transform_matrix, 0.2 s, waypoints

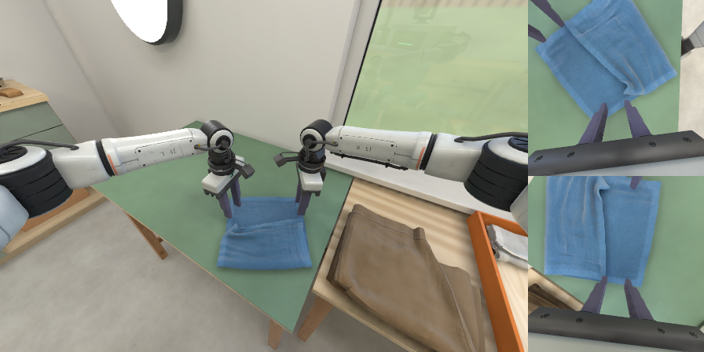R 556 -117 52, 3 2 -100, 100 0 3, 40. L 541 100 55, 1 -3 -100, -89 46 -3, 40. Base. Head 0 41. Camera 154 0 531, 75 0 -66, 0 -100 0
right matrix: 0.001 1.000 0.026 0.556 1.000 -0.002 0.021 -0.117 0.021 0.026 -0.999 0.052; gripper: 0.040
left matrix: -0.457 -0.889 0.013 0.541 -0.889 0.456 -0.033 0.100 0.024 -0.027 -0.999 0.055; gripper: 0.040
base: 0.000 0.000 0.000
head: 0.001 0.720

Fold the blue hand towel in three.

right matrix: 0.002 0.999 0.034 0.537 1.000 -0.003 0.012 -0.117 0.012 0.034 -0.999 0.050
left matrix: -0.547 -0.837 0.018 0.519 -0.837 0.547 -0.034 0.096 0.019 -0.034 -0.999 0.052
